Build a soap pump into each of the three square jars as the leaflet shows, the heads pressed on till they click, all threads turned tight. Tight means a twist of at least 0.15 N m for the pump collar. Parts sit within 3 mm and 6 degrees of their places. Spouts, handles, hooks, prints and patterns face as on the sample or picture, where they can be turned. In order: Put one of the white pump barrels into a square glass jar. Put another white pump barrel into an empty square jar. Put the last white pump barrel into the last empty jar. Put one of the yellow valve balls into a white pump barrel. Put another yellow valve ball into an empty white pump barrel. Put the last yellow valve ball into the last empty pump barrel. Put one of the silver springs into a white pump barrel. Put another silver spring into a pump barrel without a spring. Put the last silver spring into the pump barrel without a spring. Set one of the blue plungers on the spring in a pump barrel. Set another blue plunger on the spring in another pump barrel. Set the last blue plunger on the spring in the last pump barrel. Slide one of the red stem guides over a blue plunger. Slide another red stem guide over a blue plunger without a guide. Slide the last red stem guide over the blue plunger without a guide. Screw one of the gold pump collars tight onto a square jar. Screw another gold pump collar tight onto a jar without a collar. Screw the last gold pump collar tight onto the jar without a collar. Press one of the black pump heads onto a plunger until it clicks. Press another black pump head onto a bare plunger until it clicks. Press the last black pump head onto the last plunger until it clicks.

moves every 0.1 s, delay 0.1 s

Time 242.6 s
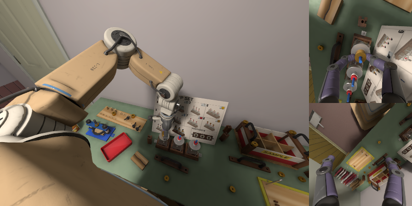C542 R602565232500600500462500593126t500426646i500574647e610491178 L514624327499600500512500599022t500520645i500481646e473521338 E538542

L499498500500557500500
L499498500500557500500e501502500
L499498500500558500500
L499499500500557500500
L499499500500558500500e501503500
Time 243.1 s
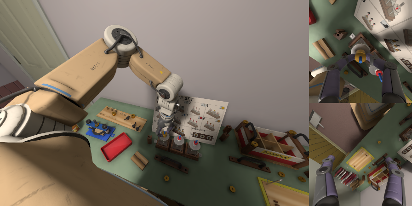C542 R602565232500600500462500593126t500426646i500574647e610491178 L514624327499600500591501541022t500520645i500481646e473520338 E538542

L499498500500557500500
L499498500500558500500e498504502
L499499499500559500500
L499499499499558500500
L499498499499558500500e500501500
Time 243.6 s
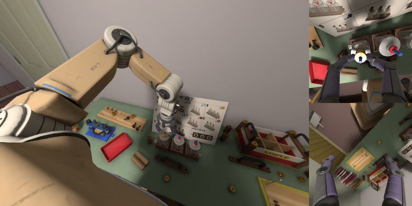C542 R602565232500600500462500593126t500426646i500574647e610491178 L514624327499600501582501443022t500520645i500481646e473521338 E538542

L499498500500559500500
L499499500500556500500
L499499499500548500500
L499498500500538500500t500477490i500534482
L499498500500521500500t500492498i500513496
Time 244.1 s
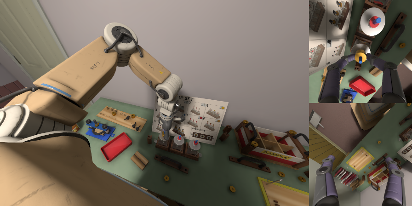C542 R602565232500600500462500593126t500426646i500574647e610491178 L514624327500600501495501400022t500520645i500481646e474518337 E538542

L499498500500509500500t500501500i500499500
Lt500503500i500497500
hold
hold
L499499499500497500500
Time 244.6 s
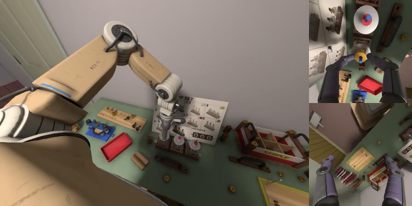C542 R602565232500600500462500593126t500426646i500574647e610491178 L514624327500600501487501401029t500524645i500478646e474518337 E538542

L499499499500486500500
L499499499500472500500
L498499500500457500500t500499500
L498499500500448499500
L498499499500444499500
